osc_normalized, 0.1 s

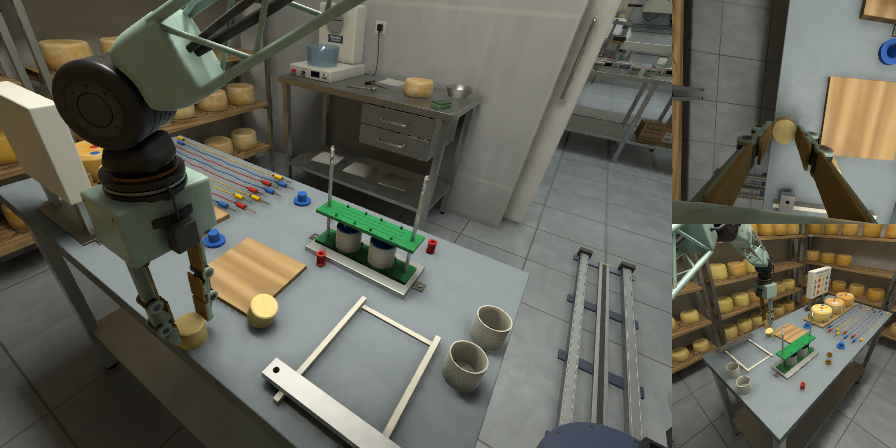R 911 542 56, 0 0 -100, 0 -100 0, 47. Base. Camera 529 717 496, 45 -70 -56, -82 -57 6

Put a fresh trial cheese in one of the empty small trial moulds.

[-0.003, -0.001, 0.048, 0.000, 0.000, 0.000, 0.50, 0.000, 0.000, 0.000]
